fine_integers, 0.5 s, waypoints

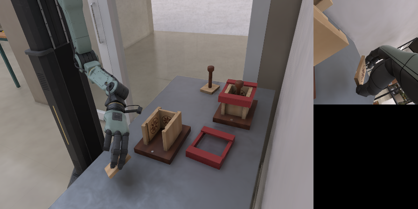R 471 -371 79, 3 -60 -80, 65 -60 47, 73, tips 18 9 149, 31 104 150, 8 98 150, -13 51 68. Base. Camera 878 -772 635, -41 73 -54, 89 44 -9
47118,-37096,7895,23610,8850,-2588,7266,1816,948,14875,3068,10436,14978,798,9812,14969,-1347,5102,6793,0,0,0

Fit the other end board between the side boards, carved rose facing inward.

46774,-36898,8364,25398,5049,-278,5791,1926,1485,14922,3011,9828,14980,802,9829,14963,-1345,5105,6784,1,0,1
